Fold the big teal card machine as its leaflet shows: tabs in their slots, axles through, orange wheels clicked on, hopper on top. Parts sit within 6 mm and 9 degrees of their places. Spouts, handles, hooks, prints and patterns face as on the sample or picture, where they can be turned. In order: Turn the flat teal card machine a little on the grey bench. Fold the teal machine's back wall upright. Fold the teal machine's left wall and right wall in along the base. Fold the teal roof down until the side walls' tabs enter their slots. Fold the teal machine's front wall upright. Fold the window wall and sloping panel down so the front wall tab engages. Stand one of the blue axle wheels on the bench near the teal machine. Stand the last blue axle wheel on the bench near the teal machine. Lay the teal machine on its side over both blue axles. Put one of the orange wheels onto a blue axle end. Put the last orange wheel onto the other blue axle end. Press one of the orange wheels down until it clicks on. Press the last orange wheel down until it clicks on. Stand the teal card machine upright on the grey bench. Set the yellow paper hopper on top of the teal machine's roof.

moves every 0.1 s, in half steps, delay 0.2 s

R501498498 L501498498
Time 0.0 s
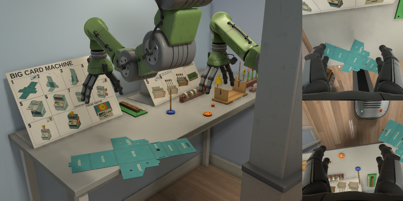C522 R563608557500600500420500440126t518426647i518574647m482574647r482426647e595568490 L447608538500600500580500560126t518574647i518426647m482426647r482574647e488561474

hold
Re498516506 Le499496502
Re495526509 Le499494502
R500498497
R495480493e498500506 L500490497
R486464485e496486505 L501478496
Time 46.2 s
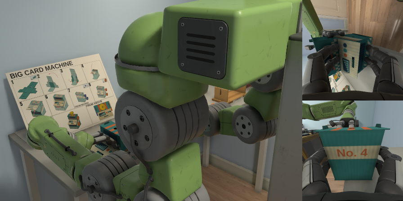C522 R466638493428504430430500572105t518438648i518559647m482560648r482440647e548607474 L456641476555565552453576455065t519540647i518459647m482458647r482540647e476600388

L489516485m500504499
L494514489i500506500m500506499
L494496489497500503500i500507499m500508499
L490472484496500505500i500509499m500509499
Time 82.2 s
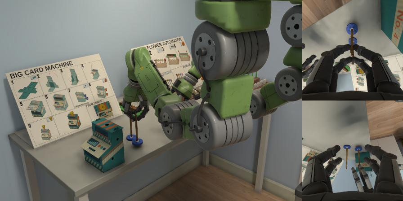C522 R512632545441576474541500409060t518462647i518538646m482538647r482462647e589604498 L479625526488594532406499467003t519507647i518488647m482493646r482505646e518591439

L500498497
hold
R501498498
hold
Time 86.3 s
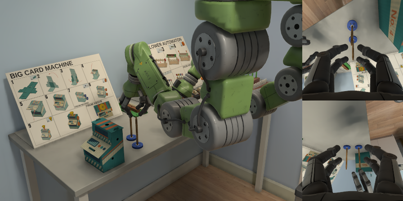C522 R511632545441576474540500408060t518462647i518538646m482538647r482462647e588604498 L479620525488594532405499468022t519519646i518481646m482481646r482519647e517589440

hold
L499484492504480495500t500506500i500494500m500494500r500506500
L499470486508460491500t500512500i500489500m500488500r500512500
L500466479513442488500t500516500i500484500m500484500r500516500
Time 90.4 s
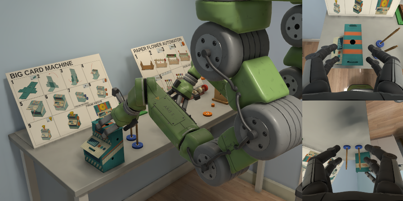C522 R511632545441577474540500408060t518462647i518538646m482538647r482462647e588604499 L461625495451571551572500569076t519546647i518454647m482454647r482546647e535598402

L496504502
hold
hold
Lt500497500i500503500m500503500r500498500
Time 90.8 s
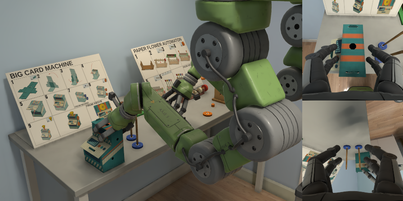C522 R511632545441576474540500408060t518462647i518538646m482538647r482462647e588604498 L459628497451571551572500569076t519546647i518454647m482454647r482546647e534599404

Lt500491500i500508500m500508500r500492500
Lt500488500i500512500m500512500r500488500
Lt500488500i500512500m500512500r500488500
Lt500488500i500512500m500512500r500488500
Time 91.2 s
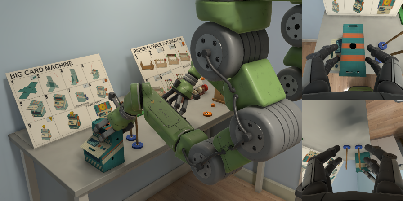C522 R511632545441576474540500408060t518462647i518538646m482538647r482462647e588604499 L459628497451571551572500569062t519538647i518460647m482461647r482540647e534599404

Lt500499500i500502500m500502500r500498500
Lt500496499i500506499m500507499r500494499
Lt500492498i500513497m500514497r500488497
L501496498t500489497i500515496m500516496r500485496
L501474498i500514497
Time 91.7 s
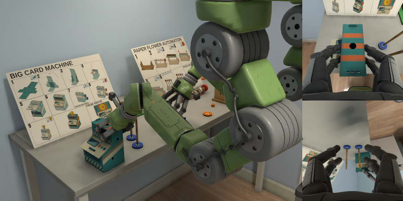C522 R511632545441576474540500408060t518462647i518538646m482538647r482462647e588604499 L459628497451571551572500569049t519532647i518467647m482467647r482533647e534599404

L503452500497504503500m500514497
L503442500488518514500
L504446501476534524500
L506454502468544531500
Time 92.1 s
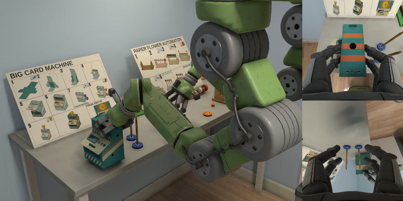C522 R511632545441576474540500408060t518462647i518538646m482538647r482462647e588604499 L459621497451571551574503567047t519531646i518468646m482468646r482532646e533597405

L509464505466548534500
L511468509467548535500
L512472510467548535500
L518474513466548534500
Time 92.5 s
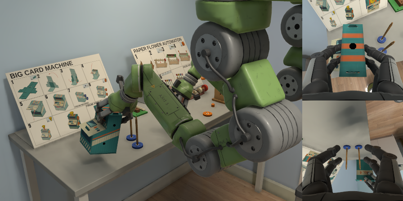C522 R511632545441576474540500408060t518462647i518538646m482538647r482462647e588604499 L460612498451571550587534536047t519531646i518468646m482468646r482532646e532596407

L519478514466548534500
L522482517466548534500
L524484518466550534500
L524484518466550534500
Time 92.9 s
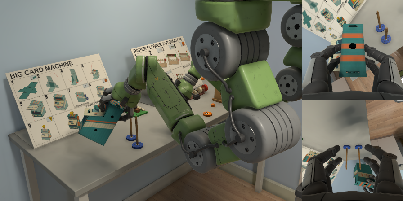C522 R511632545441576474540500408060t518462647i518538646m482538647r482462647e588604498 L464608501451571550580560494047t519531646i518468646m482468646r482532646e531595410

L522486517467548535500
L523486520467548535500
L524486518466548534500
L524488518464550535500
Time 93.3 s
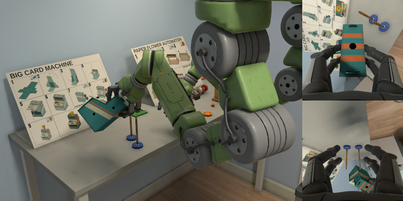C522 R511632545441576474540500408060t518462647i518538646m482538647r482462647e588604498 L469605505450571550553571453047t519531646i518468646m482468646r482532646e531594412

L526488519466550534500
L524488518466548534500
L524488518466548534500
L526490519466550534500
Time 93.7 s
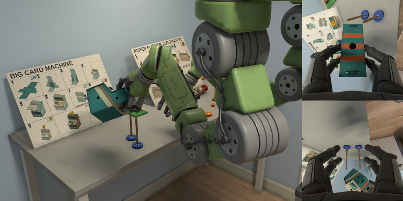C522 R511632545441576474540500408060t518462647i518538646m482538647r482462647e588604498 L474602510450571550512562423047t519531646i518468646m482468646r482532646e530594416

L526492519466550534500
L526492519466548534500
L524496518466548534500
L523500520467548535500
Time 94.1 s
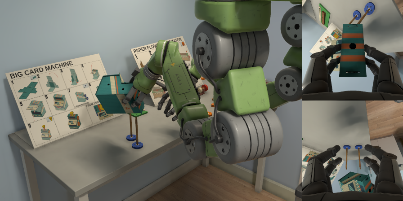C522 R511632545441576474540500408060t518462647i518538646m482538647r482462647e588604498 L479600514450571550468538413047t519531646i518468646m482468646r482532646e531593419

L521508518470544532500
L516516512478534523500
L510524506484522515500
L504518501493510508500
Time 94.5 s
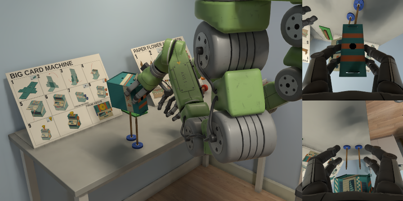C522 R511632545441576474540500408060t518462647i518538646m482538647r482462647e588604498 L484601519450571550435507424047t519531646i518468646m482468646r482532646e531594421

hold
L501500496500500500500
hold
L501498498
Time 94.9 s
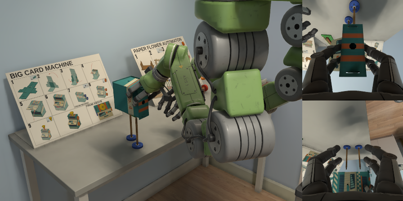C522 R511632545441576474540500408060t518462647i518538646m482538647r482462647e588604498 L485605519450571550430500429047t519531646i518468646m482468646r482532646e532594421

hold
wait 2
L500502497
L500508497499502502500
L500512497
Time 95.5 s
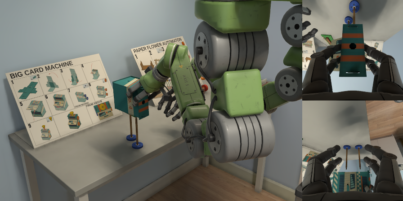C522 R511632545441576474540500408060t518462647i518538646m482538647r482462647e588604498 L485605519450571549430500429047t519531646i518468646m482468646r482532646e532594421

L498510496
hold
L500500497
hold
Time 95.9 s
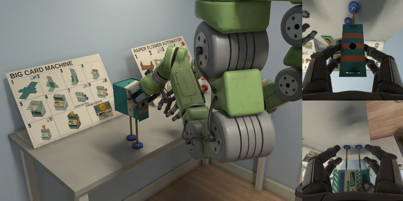C522 R511632545441576474540500408060t518462647i518538646m482538647r482462647e588604498 L484607519450571549429499429047t519531646i518468646m482468646r482532646e532595420

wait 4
L500502497500500503500
L500506497
L501510498
L501510498
L503510497
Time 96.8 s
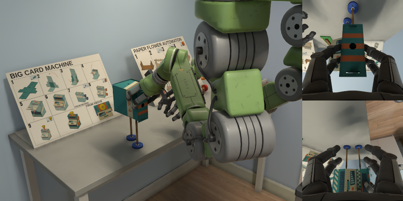C522 R511632545441576474540500408060t518462647i518538646m482538647r482462647e588604498 L484608519449570549429498429047t519531646i518468646m482468646r482532646e532596420

L501510496
L500508497
L501508498
L501510498
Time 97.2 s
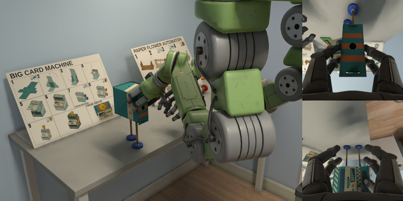C522 R511632545441576474540500408060t518462647i518538646m482538647r482462647e588604498 L484610519449570549429498429047t519531646i518468646m482468646r482532646e532597419

L501510498
hold
L500500497
hold
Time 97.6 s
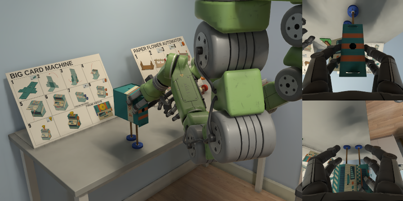C522 R511632545441576474540500408060t518462647i518538646m482538647r482462647e588604498 L484613519449570549429498429047t519531646i518468646m482468646r482532646e532597418

hold
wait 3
L501520498
L501542498
L500550497
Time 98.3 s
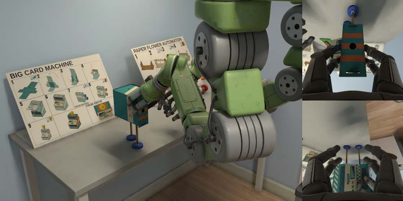C522 R511632545441576474540500408060t518462647i518538646m482538647r482462647e588604498 L484613519449570549429498429047t519531646i518468646m482468646r482532646e532598418

L500550497
L500550497
L501550496
L501546496
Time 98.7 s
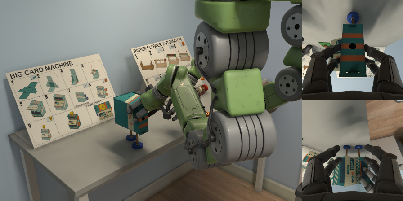C522 R511632545441576474540500408060t518462647i518538646m482538647r482462647e588604498 L484624519449570549429498429047t519531646i518468646m482468646r482532646e533601416

L500542497
L501524498
hold
L501498498
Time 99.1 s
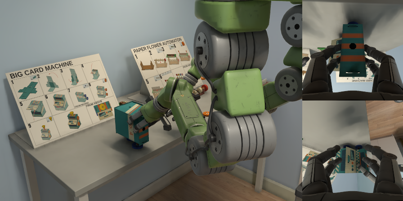C522 R511632545441576474540500408060t518462647i518538646m482538647r482462647e588604498 L484634519449570549429498429047t519531646i518468646m482468646r482532646e533603414

hold
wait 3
L500502497
L500504497r500487498
L500508497
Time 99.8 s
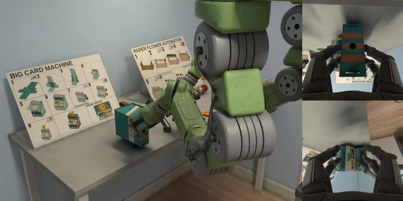C522 R511632545441576474540500408060t518462647i518538646m482538647r482462647e588604498 L484634519449570549429498429047t519531646i518468646m482468646r482532646e533603414

L501508498
L501510498
L503510497
L501510496
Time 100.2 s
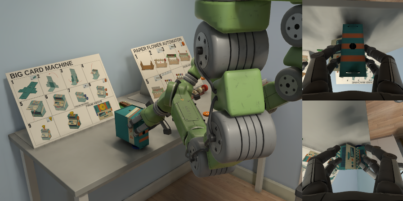C522 R511632545441576474540500408060t518462647i518538646m482538647r482462647e588604498 L484636519449570549429498429047t519531646i518468646m482468646r482532647e533603414

L500508497
hold
L501500498
hold
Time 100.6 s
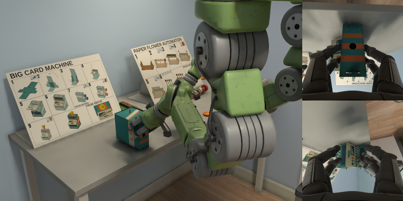C522 R511632545441576474540500408060t518462647i518538646m482538647r482462647e588604498 L484638519449570549429498429047t519531646i518468646m482468646r482532647e533603413

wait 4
Lt500495499i500507499m500507499r500493499
Lt500501500i500501500m500501500r500499500
Li500499500m500499500r500501500
Lt500501500i500498500m500498500r500502500
Lt500502500i500498500m500498500r500502500
Lt500503500i500497500m500497500r500503500
Lt500506500i500494500m500494500r500506500
Li500495500m500495500r500505500
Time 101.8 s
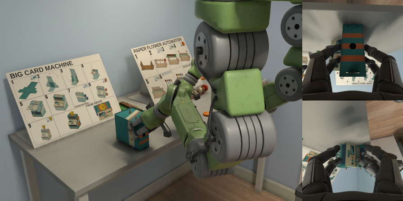C522 R511632545441576474540500408060t518462647i518538646m482538647r482462647e588604498 L484638519449570549429498429053t519535646i518465646m482465647r482535647e533604413

hold
hold
L505492494t500501500
L513480485
L521470479
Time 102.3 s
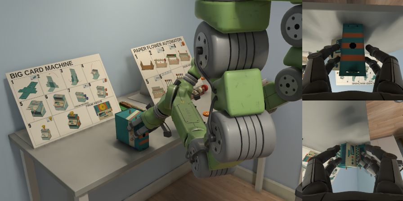C522 R511632545441576474540500408060t518462647i518538646m482538647r482462647e588604498 L484638519449570549429498429063t519539646i518461646m482461647r482540647e533603413

L525468474
L524468476
L520474480
L513482488
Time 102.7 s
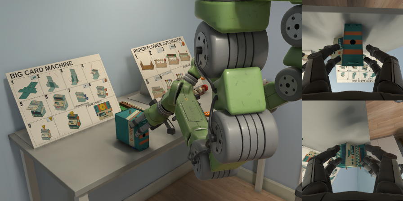C522 R511632545441576474540500408060t518462647i518538646m482538647r482462647e588604499 L488632515449570549429498429063t519540646i518461646m482460647r482540647e535602408

L505492494
hold
hold
hold
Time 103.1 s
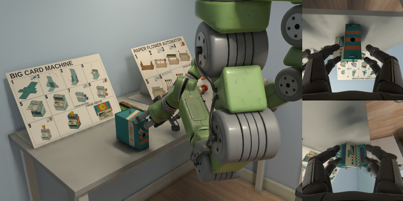C522 R511632545441576474540500408060t518462647i518538646m482538647r482462647e588604499 L491629513449570549429498429063t519540646i518461646m482460647r482540647e535602407

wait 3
Rt500498501i500502501m500502501r500498501
Rt500489502i500511502m500511502r500489502
Rt500479502i500523502m500523502r500477502
Rt500469500i500531500m500530500r500470500
Rt500477499i500526498m500526498r500474498
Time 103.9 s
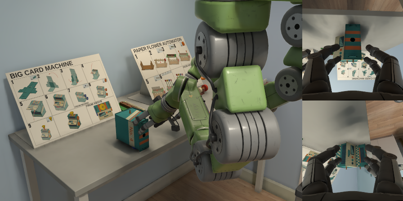C522 R511632545441576474540500408072t518456648i518544648m482544648r482456648e588604499 L491629513449570549429498429063t519540646i518461646m482460647r482540647e535602407

Rt500486498
Rt500493498
hold
Rt500499499
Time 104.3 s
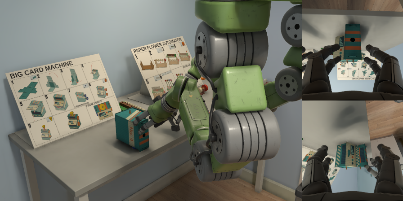C522 R511632545441576474540500408126t518427647i518573647m482573647r482427647e588604499 L491629513449570549429498429063t519540646i518461646m482460647r482540647e535602407

Lt500502501i500498501m500498501r500502501
Lt500510503i500489502m500490502r500510502
Lt500522503i500478502m500478502r500522502
Lt500526501i500471500m500471500r500529500
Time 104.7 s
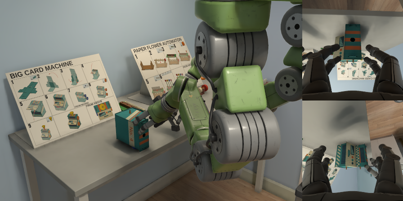C522 R511632545441576474540500408126t518426646i518574647m482574647r482426647e588604499 L491629513449570549429498429066t519541647i518459647m482459647r482541647e535602407

Lt500522498i500475498m500475498r500525498
Lt500515496
Lt500508497
hold
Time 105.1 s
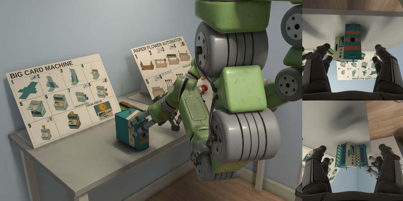C522 R511632545441576474540500408126t518426646i518574647m482574647r482426647e588604499 L491629513449570549429498429125t519570648i518429648m482429648r482571648e535602407

Lt500500501
Lt500499501
R500488500498504496500t500506501i500495500m500495500r500505500 L501490493498500499500t500490501i500506500m500505500r500495500
R502472501496510489500t500512501i500489500m500489500r500511500 L500474484495500496500t500487500i500511500m500511500r500489500
